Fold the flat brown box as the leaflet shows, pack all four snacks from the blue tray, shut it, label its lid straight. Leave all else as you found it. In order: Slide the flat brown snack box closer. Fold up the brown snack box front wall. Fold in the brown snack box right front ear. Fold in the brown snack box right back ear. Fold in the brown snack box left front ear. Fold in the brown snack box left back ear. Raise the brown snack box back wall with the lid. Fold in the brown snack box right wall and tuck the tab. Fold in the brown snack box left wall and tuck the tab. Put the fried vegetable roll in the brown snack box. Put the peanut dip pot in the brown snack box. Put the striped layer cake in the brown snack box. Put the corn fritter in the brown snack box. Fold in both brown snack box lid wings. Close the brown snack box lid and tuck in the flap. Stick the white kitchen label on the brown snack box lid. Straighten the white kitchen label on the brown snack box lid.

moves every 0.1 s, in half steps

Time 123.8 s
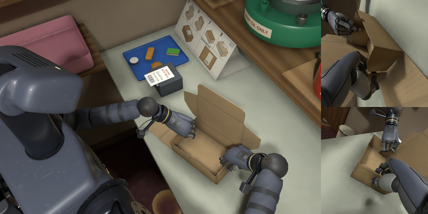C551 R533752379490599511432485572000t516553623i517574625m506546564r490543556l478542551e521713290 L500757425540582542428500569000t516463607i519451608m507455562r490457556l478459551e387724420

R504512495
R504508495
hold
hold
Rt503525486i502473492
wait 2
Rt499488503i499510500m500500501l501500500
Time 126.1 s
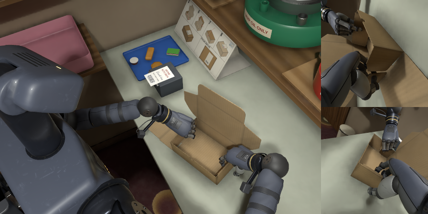C551 R533752379492599509432488572021t512528626i519580626m506546564r490543556l479542551e521713290 L500757425540582542428500569000t516463607i519451608m507455562r490457556l478459551e387724420

R488498503481502484500i502504499 L501512502
R479496496477510481500i498504499 L501518502
R472496489479522485500i495502500 L499520503
R469498484484530489500i495499501
R471500483489534493500i498497501 L499520503
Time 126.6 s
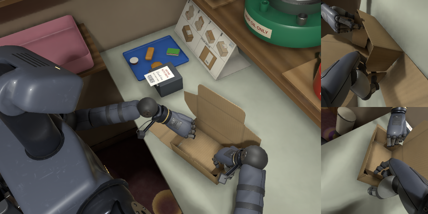C551 R527750375505599492446510583022t512528626i515584625m506546564r490543556l479542551e521712287 L500757425541581542428501569000t516463606i519451608m507455562r490457556l478459551e387724419

R476502484492536495500
R482502485493538497500i502496500
R487502489497538499500i502495500e476516480
R490502495498536501500i503495499e474516483
R492502498498536501500i502495499e476514487
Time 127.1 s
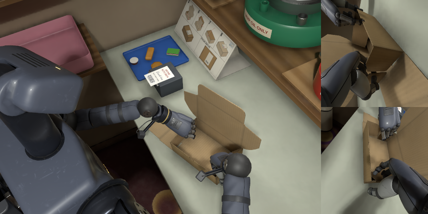C551 R522750372503599486478514597020t512528626i518580625m506546564r490543556l479542551e515716280 L500757425540581542428500569000t516463606i519451608m507455562r490457556l478459551e387724419

R495500499500536500500i500497499
R495502499500536500500i498499500
R493502500500536500500i496502501
R494502501500536500500i495502501
R494502501498536501500i496502501
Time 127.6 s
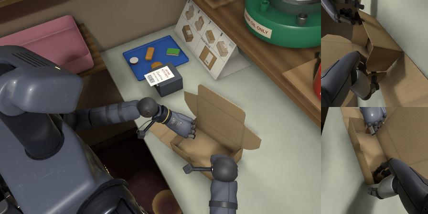C551 R519750371498599487512513598021t512528626i515581626m506546564r490543556l479542551e508720278 L500757425541581542428500569000t516463606i519451608m507455562r490457556l478459551e387724419

R494502501497536499500i497503500
R495500503499536498500i501502500
R494500506500538500500i503502499
R496502509500538500500i505502499
R497502511500536500500i505501499
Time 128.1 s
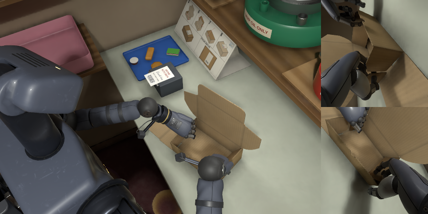C551 R517750372494599488546513588023t512528626i518585625m506546564r490543556l479542551e500725281 L500757425541581542428500569000t516463606i519451608m507455562r490457556l478459551e387724419

R498500513498536501500i504497499
R503500517497536499500i500495500
R508500521499534498500i497497501
R507500515500520500500i495499501
Ri495500501
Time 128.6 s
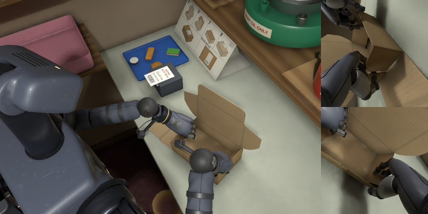C551 R517750376491599490567514573021t512528626i517581626m506546564r490543556l479542551e494728289 L500757425541581542428501569000t516463606i519451608m507455562r490457556l478459551e387724419

Ri495501500
Ri496502500
Ri498503499
Ri500503499
Ri503504499
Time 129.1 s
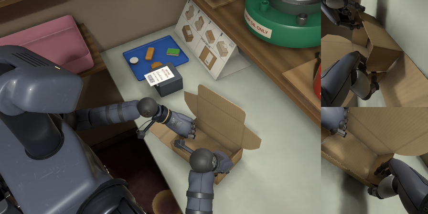C551 R517750376491599490567514573021t512528626i514582625m506546564r490543556l479542551e494728289 L500757425541581542428501569000t516463606i519451608m507455562r490457556l478459551e387724419

R504502502500502500500i505503499
R501502509500506500500i505502500
R499500514498510501500i504499501
R503500517498510501500i500498501
R507502515500510500500t501501501i498498501
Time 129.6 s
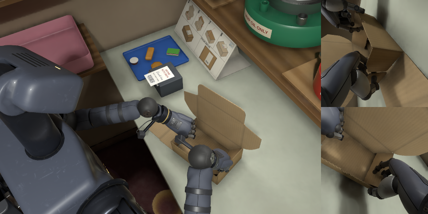C551 R517750378490599490572514568023t512527626i520582626m506546564r490543556l479542551e493729292 L500757425541581542428500569000t516463606i519451608m507455562r490457556l478459551e387724419

R507502508500510500500i497499500
R508504502500510500500t503505501i495499500
R511504498500510500500t503503500i495499499
R512506493500508500500t503501500
R512506493500508500500t502497500
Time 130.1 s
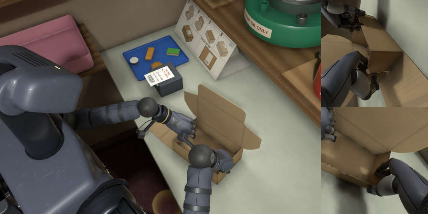C551 R519750378489599492577514563020t515528627i514581625m506546564r490543556l479542551e492729293 L500757425541581542428501569000t516463606i519451608m507455562r490457556l478459551e387724419

R512504493500510500500t501495499
R512502493497508499500t499498499i502501501
R511502491497506499500t497501499i503502501
R510504494i504502501
R509506495t498502500i503503500
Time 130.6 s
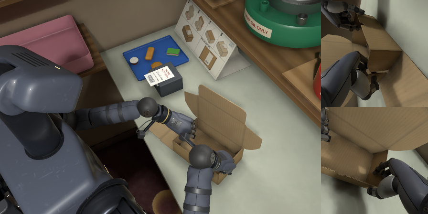C551 R520750376489599492580513559022t514527626i519581626m506546564r490543556l479542551e492729293 L500757425541581542428501569000t515463606i519451608m507455562r490457556l478459551e387724419

Rt499501500i500504500
Ri496505499
Ri494504499
hold
Ri495502499
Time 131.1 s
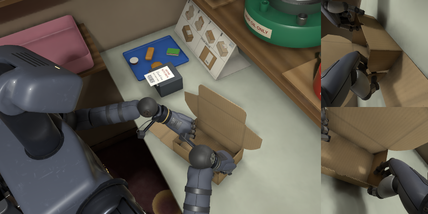C551 R520750376489599492580513559022t513527626i517583625m506546564r490543556l479542551e492729293 L500757425541581542428501569000t515463606i519451608m507455562r490457556l478459551e387724419

Ri496501499
Ri496500500
Ri497498500
Ri497497501
Ri499496501
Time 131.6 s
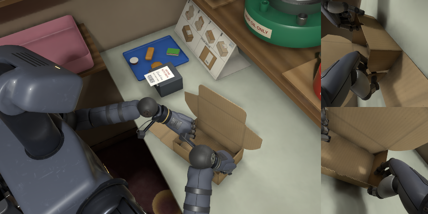C551 R520750377489599492580513559022t513527626i515582626m506546564r490543556l479542551e492729293 L500757425541581542428501569000t515463606i519451608m507455562r490457556l478459551e387724419

R507508496493504497500i500495500
R507510496487504489500i501496500
R507512496482502485500i501498499
R507514496482502485500i501500499
R506516494482502485500i499503498
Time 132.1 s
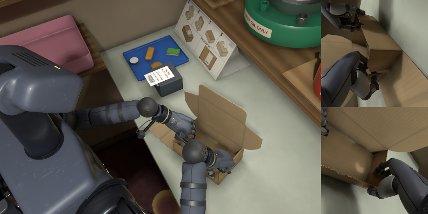C551 R521751376501598482582510557020t513527626i519579625m506546564r490543556l479542551e493729296 L500757425541581542428501569000t515463606i519451608m507455562r490457556l478459551e387724419

R506518494483502487500t501501501i497505499
R508520493487502489500i495507499
R508522493489502493500t500501500i494507500
R508522493i495505500
R509524492t500500499i496502501
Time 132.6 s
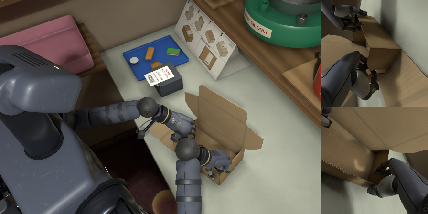C551 R521752376510596474582507556021t513528627i515583625m506546564r490543556l479542551e493729298 L500757425541581541428501569000t515463606i519450608m507455562r490457556l478459551e387724420

Rt500500499i497499501
Ri499497502
R506508494t499500500i501497501 L498520504
Ri503497501
Ri504499499
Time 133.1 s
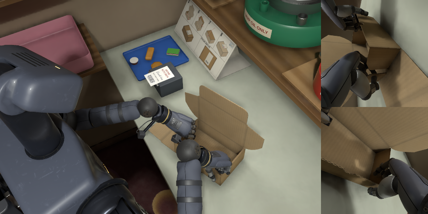C551 R521754375509596474582508556020t512528626i517579627m506546564r490543556l479542551e493729297 L500758425541581541428501569000t515463606i519450608m507455562r490457556l478459551e387724419

R507506496498502501500i504504499
Ri502506498
Ri499503499
Ri497499500
R505508497495502499500i496497501
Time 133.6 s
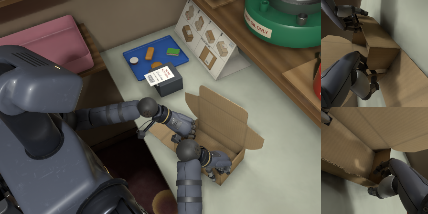C551 R521754375510596473582508556021t512528626i518583625m506546564r490543556l479542551e493729298 L500758425541581541428501569000t515463606i519450608m507455562r490457556l478459551e387724419

R506508499490502492500i496495501
R506508499488502488500i496495501
R507508496487502489500
R506508494488502491500i497497499
R506508494491504494500i496501498
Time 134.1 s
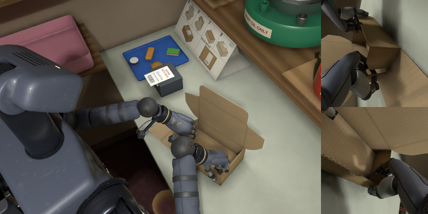C551 R522754376519592464583505556020t512528626i517580626m506546564r490543556l479542551e494729301 L500758425541581541428501569000t515463606i519450608m507455561r490457556l478459551e387724419

R508510493i496505498 L499518503
R506512494i496506498 L499514503
R506516494i496508498 L501510502
R506522494i496509499 L503506498
R505526492i496508500 L507504496
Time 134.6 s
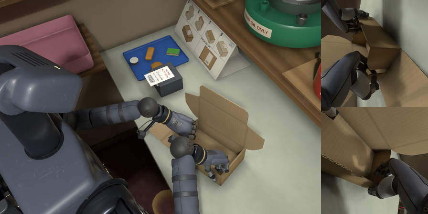C551 R522755376520591464583503555021t512528626i516581624m506546564r490543556l479542551e494729301 L500757424540582541428500569000t515463607i519450608m507455562r490457556l478459551e387724419

R505528492t501500501i497504501 L509504495
R505528492t502500500i498502501 L508504498
Rt503501500i499500501
Rt503500500i500501501
Rt503502500
Rt504503500i501503501
hold
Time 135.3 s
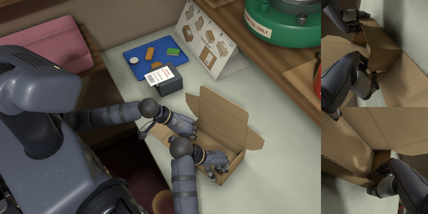C551 R522755376521591464583502555021t515527627i517580626m506546564r490543555l479542551e493729301 L501757423540582542428500569000t516463607i519450608m507455562r490457556l478459551e388724419

Rt503500500i500503500
Rt503501500i499504499 Le504512479
Ri498505498 Le508522455
Ri497506498 Le512524443
Rt502502500i496506499 Le515524440
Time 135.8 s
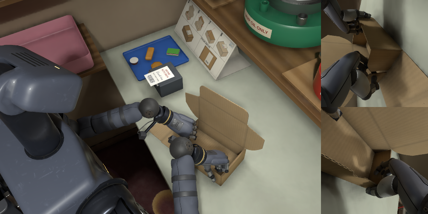C551 R522755376521591464583502555023t517526627i517582624m506546564r490543555l479542551e493729301 L501757423540582541428500569000t516463607i519450608m507455562r490457556l478459551e390728411

Ri496505500 Le513518452
Rt502501500i496500501
hold
Ri500499501
Rt501502499i503499501
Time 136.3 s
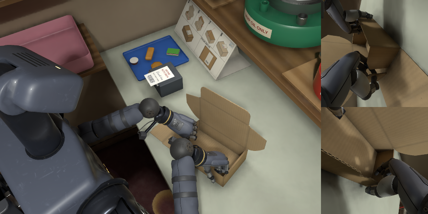C551 R522757375520591463583504555023t519526627i514582625m506546564r490543555l479542551e493729301 L501757423540582541428500569000t515463607i519450608m507455562r490457556l478459551e391730405

Rt500501500
Ri501500500
Rt500499500 L500500500500500500500
hold
hold
hold
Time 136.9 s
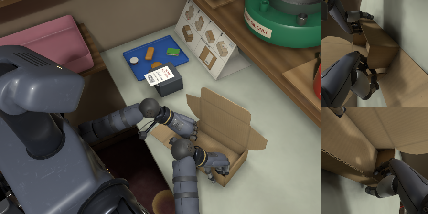C551 R522758375519591463584505555022t519527627i517581626m506546564r490543555l479542551e493729301 L501757423540582541428501570000t515463607i519450608m507455562r490457556l478459551e391730405

L500500500500500500500
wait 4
R499490498t496488498i498497500m500497509r500497513l501498509 Lt502490495i502509494
R496474500t496480498i498505500r500497514 Lt500501500i500501500
R495454503t497480498i499508500m500497506r500499513 Lt500502500i500499500
R493442504501498502500m500500504r500500503 Lt500503500i500497501
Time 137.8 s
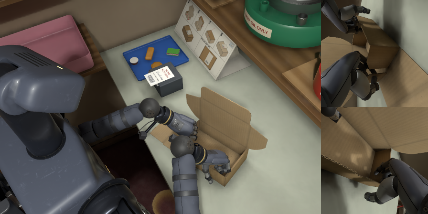C551 R522752375519591463584505554039t516510625i515585626m506543573r490540569l479540560e494729302 L501757423540582541428501570000t515465607i519450609m507455563r490457556l478459551e391730405

R494448506506488506500m500501502r500500499 Lt500503499i499496500
R496458509511480510500m500501501r500501497 L502498499t501507499i499489500m500500502r500501502l500500501
R500468512513476513500i500501500r500500498 L504490502501498502500t500514500i498482499m500501506r500502506l501503503
R501472513517472516500r500500498 L504478507499496503500t498520505i497478499m500502509r500501504l501502505
R501478513515470517500 L500466507496496505500t500514503i498483499m500501508r500503504l501501503
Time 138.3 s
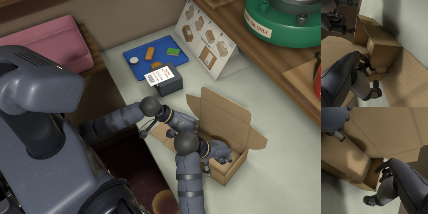C551 R521741378516596476572506570047t516504624i515589626m506544574r490540567l479540560e497728301 L502755424539582541427500569021t515480608i517431608m507456568r490458561l478461554e392730406

R500482512513468513500 L494456501494498506500t501505499r500502504l501500502
R500486512509466511500 L483448499488498507500t501499497m500500503r500501505l500499503
R501490509506466510500 L468446501483498510500
R501494509505464509500 L451460516479498515500l500500503e494490525
R501498509504464507500 L438480533473500517500e483488529
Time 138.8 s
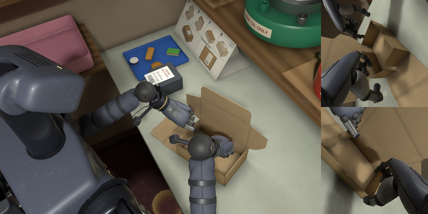C551 R521738382511598487548506587047t516504624i515589626m506544574r490540566l479540560e502725296 L496743424532589533426502567030t516484607i516421608m507457574r490460566l478460558e394728411

R499500510501464506500 L430496543470502516500e471486534
R500502512501462506500 L425504550470502516500e465484535
R502502511501462506500 L428512551470500516500e469484530
R501500509501462506500 L438524545471500518500
R501500509501462506500 L455548534477500516500
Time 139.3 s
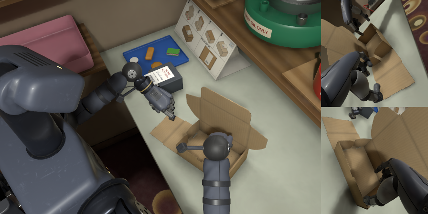C551 R521738385509599492510507599047t516504624i515589626m506544574r490540566l479540560e509722293 L475745436516599504426510566030t515484607i516421608m507457574r490460566l478461559e385724419

R501500509501464506500 L472570524482500513500
R501500509503464505500 L486580511487500510500
R501500509502462503500 L495574503492500507500
R501502509500462504500 L498544501496500505500
R501502509501462506500
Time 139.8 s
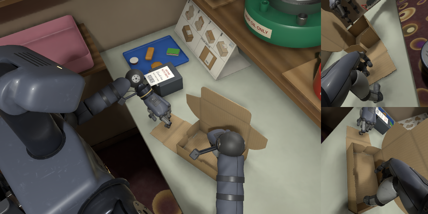C551 R521738388507600496474505596047t516504624i515589626m506544574r490540566l479540560e515718295 L471762439508599493425511565030t515484607i516421608m507457574r490460566l478461559e385724419

R501500509501464506500 L500500500
R499500510501464506500
R499500510501462506500
R502502511500462504500
R502506511500466504500
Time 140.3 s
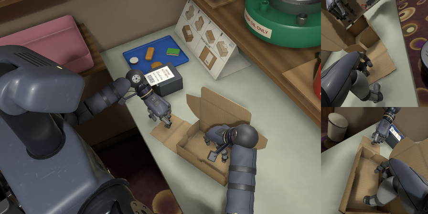C551 R521738391502600499442502581047t516504624i515589626m506544574r490540566l479540560e520713300 L471762439508599493425510565030t515484607i516421608m507457574r490460566l478461559e385724419

R501516509500470504500
R499542503500480504500 L500500500
R499566503501490502500
R500582500
R500582500
